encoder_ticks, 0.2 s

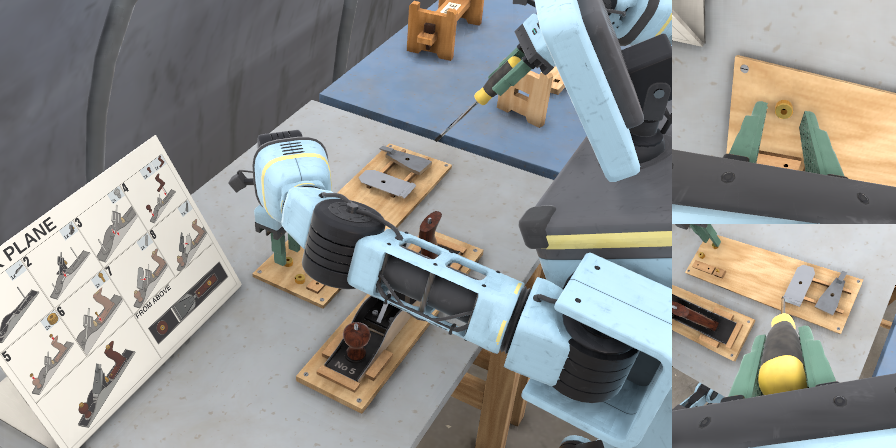R joints 131 85 -74 133 -79 72 17, 421 -296 263, 53 38 -76, 57 -82 -1, 29. L joints 122 8 -109 55 -74 79 45, 630 77 39, -1 0 -100, 0 -100 0, 33. Torso joints 407. Base. Camera -51 990 1025, 42 -65 -63, -84 -54 0
3536,3017,1210,3561,1155,2868,2242,29,3437,2134,805,2668,1204,2945,2554,33,407,0,0,2048

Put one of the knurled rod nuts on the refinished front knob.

3536,3018,1210,3562,1155,2868,2242,0,3422,2133,800,2668,1195,2931,2558,33,407,0,0,2048
